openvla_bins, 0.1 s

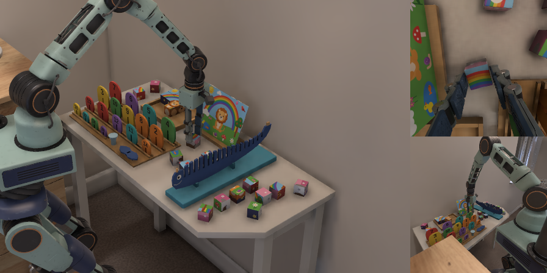R -39 -13 2297, -2 83 55, -59 44 -68, 39. Base. Camera 1312, 1 -83 -55

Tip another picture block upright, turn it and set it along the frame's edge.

128 128 128 128 128 128 46 128 128 128
